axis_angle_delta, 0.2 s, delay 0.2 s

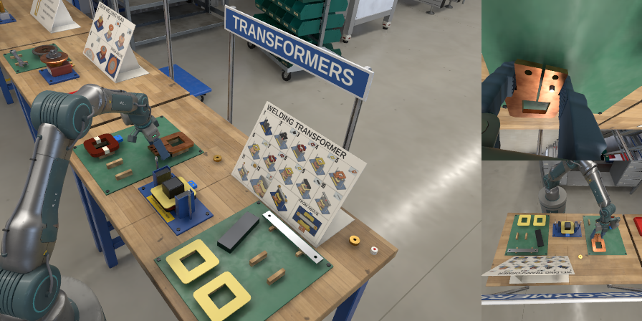R 580 463 26, 30 19 -94, -8 98 18, 68. Base. Camera 124 -666 929, 48 61 -63, 81 -59 4

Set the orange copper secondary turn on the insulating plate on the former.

position: 0.0 0.0 2.4; rotation: -0.19 -0.98 0.00 1.6; gripper: 5.8
base: 0.0 0.0 0.0
